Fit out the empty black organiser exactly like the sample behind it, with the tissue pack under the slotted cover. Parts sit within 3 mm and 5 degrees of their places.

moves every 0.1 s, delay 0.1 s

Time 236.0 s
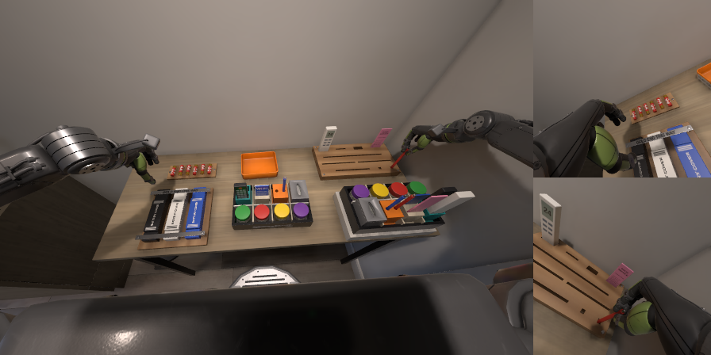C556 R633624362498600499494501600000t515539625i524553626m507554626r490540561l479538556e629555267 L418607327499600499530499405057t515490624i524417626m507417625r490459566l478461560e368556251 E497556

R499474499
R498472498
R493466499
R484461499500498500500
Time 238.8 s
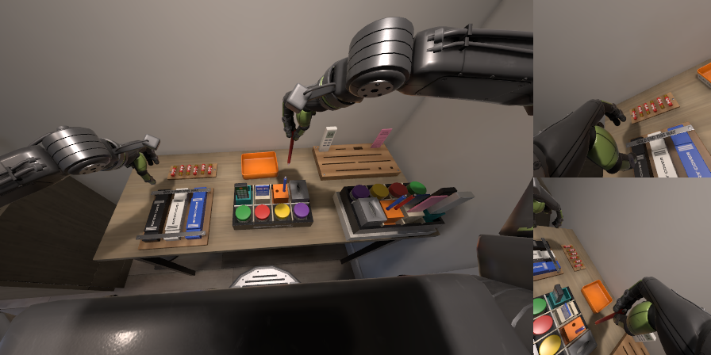C556 R516576330499600504448496585000t515539625i524553626m507554626r490540561l479538556e606530296 L418607327500600499530499405057t515490624i524417626m507417625r490459566l478461560e369556251 E497556

R491547493
R496544495500499501500
R499534497
R501523499
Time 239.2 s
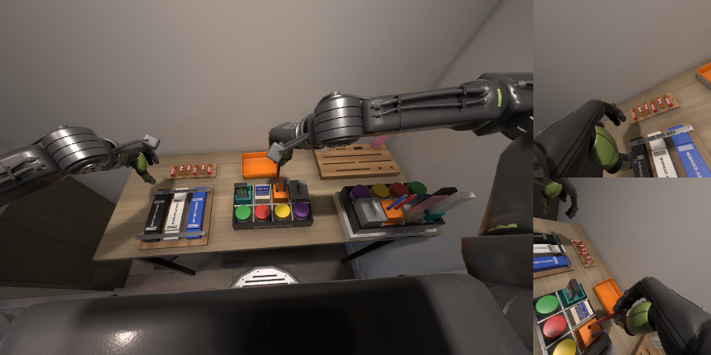C556 R510594327499600504446496584000t515539625i524553626m507554626r490540561l479538556e602539302 L418607327500600499530499405057t515490624i524417626m507417625r490459566l478461560e369556251 E497556

R501511499
hold
R501499499
hold
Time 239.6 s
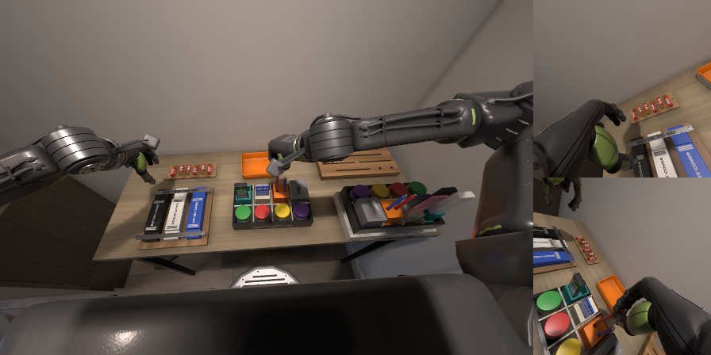C556 R510603327498600504446496584000t515539625i524553626m507554626r490540561l479538556e601544303 L418607327500600499530499405057t515490624i524417626m507417625r490459566l478461560e369556251 E497556

hold
hold
R502499500
R503499500
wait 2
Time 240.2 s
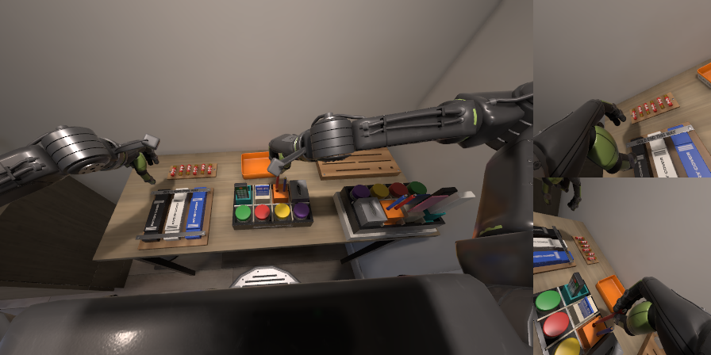C556 R511603327498600504446496584000t515539625i524553626m507554626r490540561l479538556e602544303 L418607327500600499530499405057t515490624i524417626m507417625r490459566l478461560e369556251 E497556

hold
R502503498502500499500
R502505497503500499500
R501505497502500499500
R501503498
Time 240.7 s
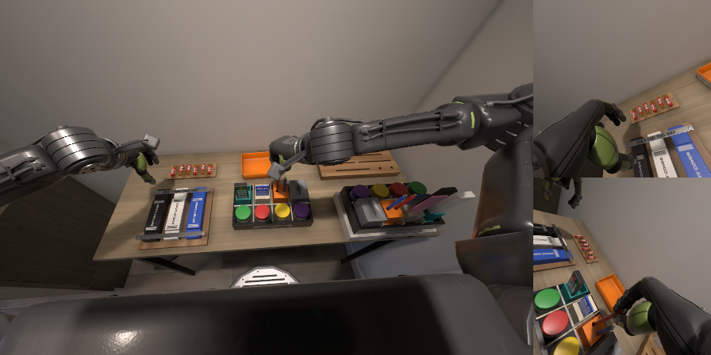C556 R511604327499600506446494584000t515539625i524553626m507554626r490540561l479538556e602545303 L418607327500600499530499405057t515490624i524417626m507417625r490459566l478461560e369556251 E497556

R501503499
R501505499
R500509498501500500500
R500513498e496505503
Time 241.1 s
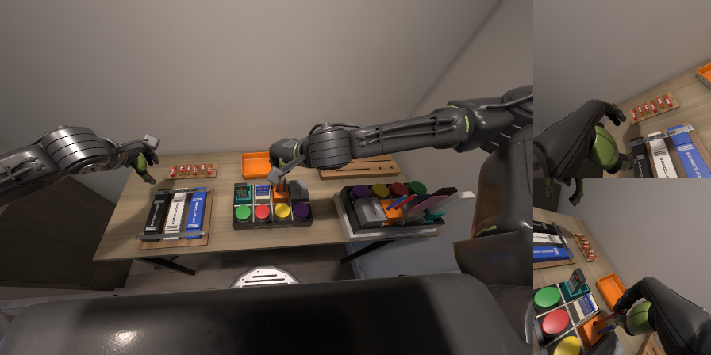C556 R511606327500600507446494584000t515539625i524553626m507554626r490540561l479538556e601546303 L418607327500600499530499405057t515490624i524417626m507417625r490459566l478461560e369556251 E497556

R500517498 Le500502500
R500519499501500500500
R500519498
R500513498
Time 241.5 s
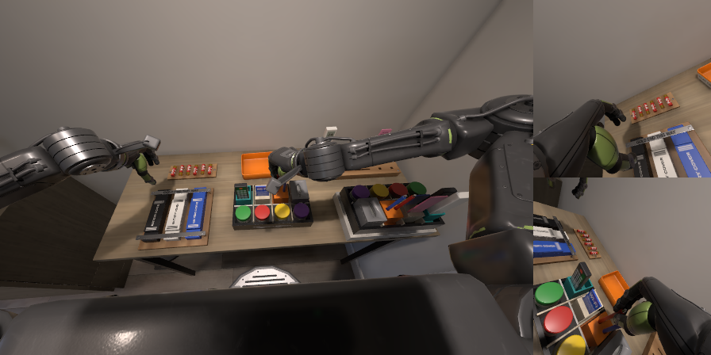C556 R511614326500600508446494584000t515539625i524553626m507554626r490540561l479538556e600551304 L418607327500600499530499405057t515490624i524417626m507417625r490459566l478461560e369557250 E497556

R501508499
hold
hold
hold
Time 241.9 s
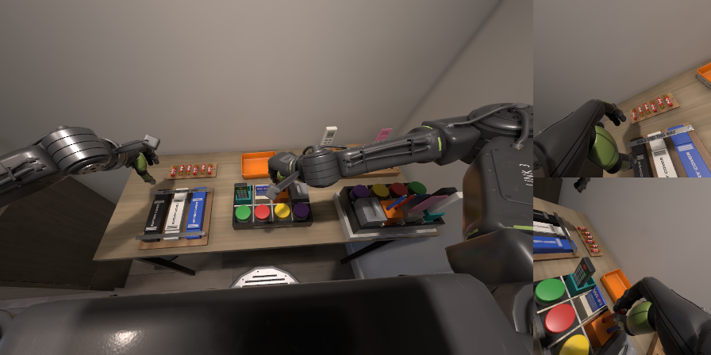C556 R510618326500600508446493584000t515539625i524553626m507554626r490540561l479538556e599554305 L418607327500600499530499405057t515490624i524417626m507417625r490459566l478461560e369557251 E497556

Rt500499499i500502500m501502500l500499501
hold
Rt501499499
Rt501497500i500502500m500502500
Rt500495500l501500501
Rt498495501i500502500
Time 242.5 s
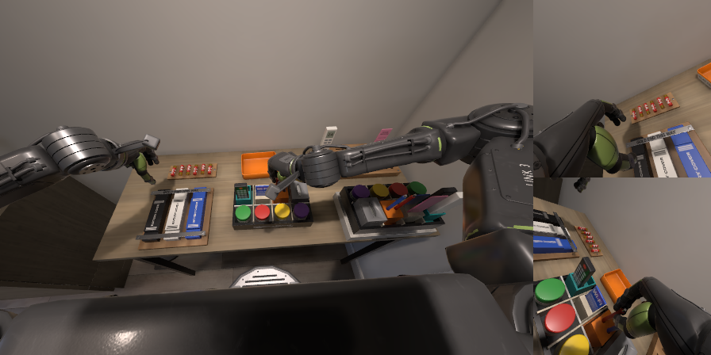C556 R510618326500600508446493584004t516537624i524556626m508556626r490540561l479537557e599554305 L418607327500600499530499405057t515490624i524417626m507417625r490459566l478461560e369557251 E497556

Rt498497501m499502500
Ri500502500l501499500
Rt499501500
Ri500502500m499502500
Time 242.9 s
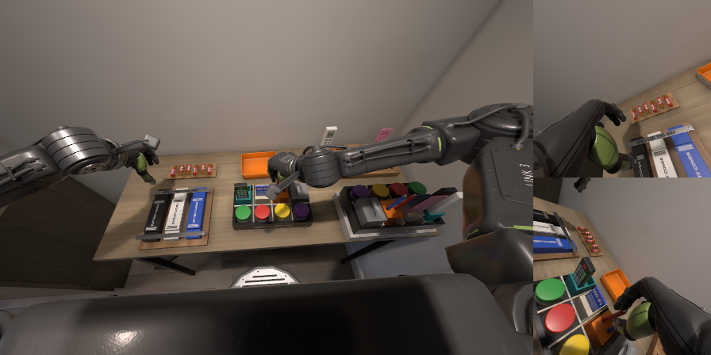C556 R510618326500600508446493584011t514532625i524558626m507559626r490540561l479537557e599554305 L418607327500600499530499405057t515490624i524417626m507417625r490459566l478461560e369557251 E497556

Rl501500501
Ri499502500m499502500
R501497499t501498500i500503500m500502500r500499503l500502501
R501489499r500500502
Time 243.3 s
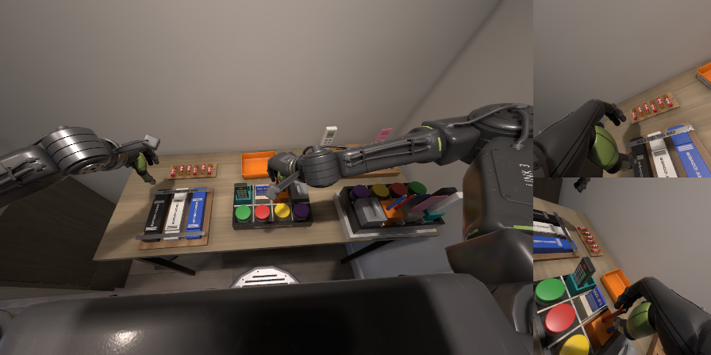C556 R510618326500600508446493584012t514533625i524560626m506561626r490540561l480536558e599554305 L418607327500600499530499405057t515490624i524417626m507417625r490459566l478461560e369557251 E497556

R502479499r500500502
R506475501501501499500r500500502e505482497
R512477505r500500502l500501501e509481493
R526485514501503501500e523488482
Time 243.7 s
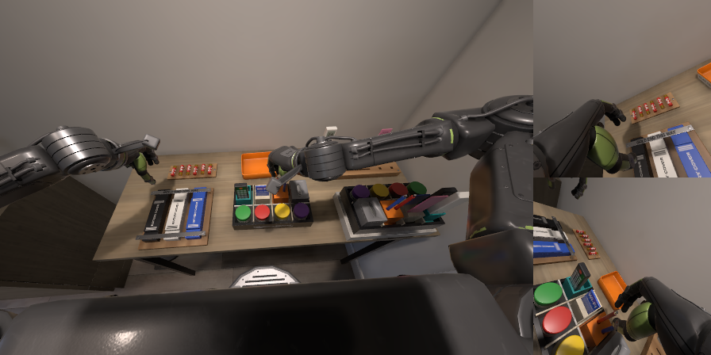C556 R511611326501600509446493584016t515531625i524562626m506562626r490540564l479538558e600549304 L418607327500600499530499405057t515490624i524417626m507417625r490459566l478461560e369557251 E497556

R540496522502505502500r500501501
R547501525502505502500
R548501525502505501500
R546501525502506501500
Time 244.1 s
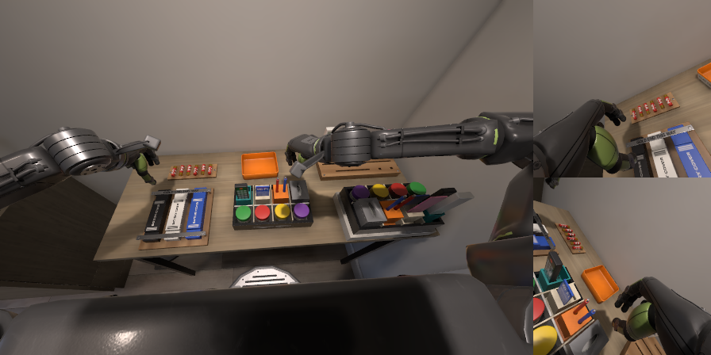C556 R526608335499599511452490587016t515531625i524562626m506562626r490540566l479539559e613548293 L418607327500600499530499405057t515490624i524417626m507417625r490459566l478461560e369557251 E497556

R545501525502506501500
R546501525503505501500
R546501525503505501500e515500476 Le500501501
R546501525502506502500e511499480
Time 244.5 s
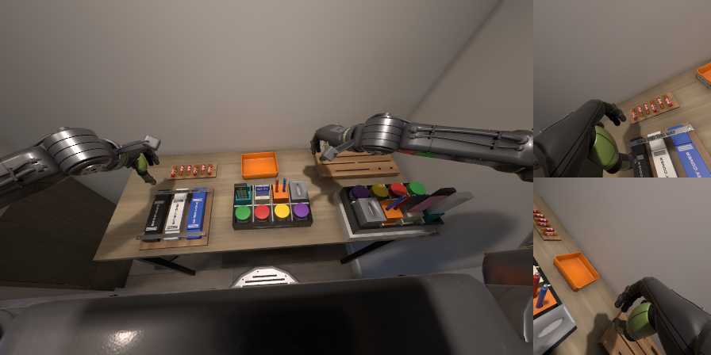C556 R547609347499599515459486590016t515531625i524562626m506562626r490540566l479539559e623549280 L418607327500600499530499405057t515490624i524417626m507417625r490459566l478461560e369557251 E497556

R545500525502506502500e509502484
R546500525503506501500e506502487
R546501526503505501500e503500492
R545502525502505501500
